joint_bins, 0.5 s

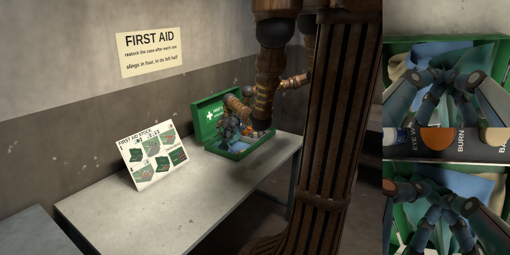R joints 95 48 -119 103 41 -69 -104, 510 -413 918, 15 5 -99, -63 78 -6, 28, tips 0 -45 179, 6 -8 178, 0 3 173, -13 -10 176. L joints -66 22 26 72 -11 -83 -100, 527 -243 919, 13 -9 -99, 77 63 5, 0, tips 0 8 179, 12 -4 179, 1 -12 177, -14 1 177. Torso joints 649. Base. Camera -231 1122 1678, 56 -73 -40, -81 -59 -5

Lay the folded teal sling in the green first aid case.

135 132 112 128 127 137 132 16 128 128 128 128 128 128 128 128 128 128 128 128 122 120 126 129 133 130 135 0 128 128 128 128 128 128 128 128 128 128 128 128 129 128 128 128
